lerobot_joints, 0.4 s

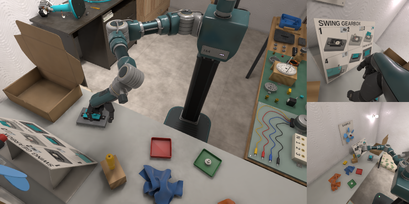R joints 89 51 -85 91 -136 95 -72, 651 -326 1011, 25 0 -97, 37 -92 10, 37, tips 15 11 125, 15 82 126, 6 43 75, -10 41 65, -21 39 60. Torso joints 671. Base. Camera 1000 -4 1645, -62 -20 -76, -36 93 5
{"j1.pos": 88.5, "j2.pos": 51.4, "j3.pos": -84.9, "j4.pos": 91.0, "j5.pos": -135.5, "j6.pos": 94.5, "j7.pos": -71.8, "grip.pos": 38, "thumb_x.pos": 15.3, "thumb_y.pos": 11.0, "thumb_z.pos": 124.7, "index_x.pos": 15.2, "index_y.pos": 81.8, "index_z.pos": 125.6, "middle_x.pos": 5.9, "middle_y.pos": 43.3, "middle_z.pos": 74.9, "ring_x.pos": -9.9, "ring_y.pos": 40.6, "ring_z.pos": 65.4, "little_x.pos": -21.1, "little_y.pos": 38.6, "little_z.pos": 59.9, "t1.pos": 671.0, "forward.pos": 0.0, "left.pos": 0.0, "turn_left.pos": 0.0}

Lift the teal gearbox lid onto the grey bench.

{"j1.pos": 81.5, "j2.pos": 68.5, "j3.pos": -84.1, "j4.pos": 109.4, "j5.pos": -141.9, "j6.pos": 96.3, "j7.pos": -47.4, "grip.pos": 37, "thumb_x.pos": 15.3, "thumb_y.pos": 11.3, "thumb_z.pos": 124.5, "index_x.pos": 15.2, "index_y.pos": 80.8, "index_z.pos": 125.5, "middle_x.pos": 5.9, "middle_y.pos": 43.3, "middle_z.pos": 73.3, "ring_x.pos": -9.9, "ring_y.pos": 40.7, "ring_z.pos": 65.6, "little_x.pos": -21.1, "little_y.pos": 39.7, "little_z.pos": 59.9, "t1.pos": 670.9, "forward.pos": 0.0, "left.pos": 0.0, "turn_left.pos": 0.0}
